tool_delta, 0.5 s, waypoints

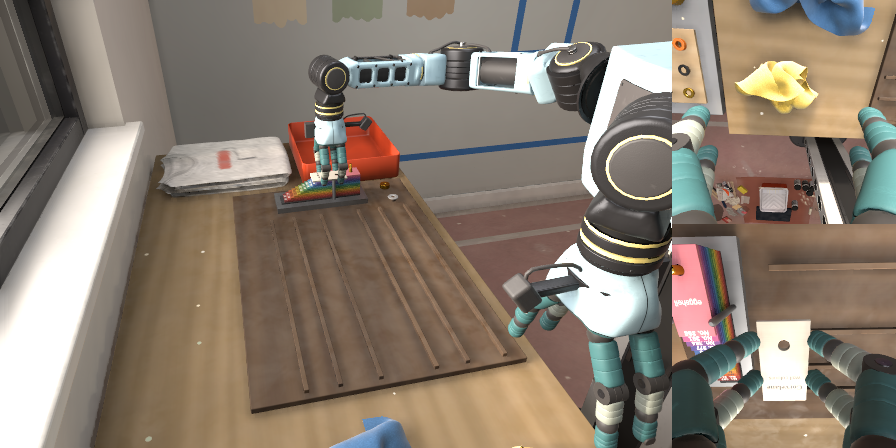R -19 501 997, 0 100 0, 21 0 -98, 35, tips 18 -26 131, 19 26 131, -19 26 131, -19 -25 131. L 216 362 313, 0 100 0, -25 0 97, 112, tips 19 66 131, 19 -66 131, -19 -66 131, -19 66 131. Base. Camera 1434, -1 54 84, 100 1 0

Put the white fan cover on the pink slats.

R557407513500501500485t500504499i500492498m500491498r500508498 L500500500500500500500 B500500500
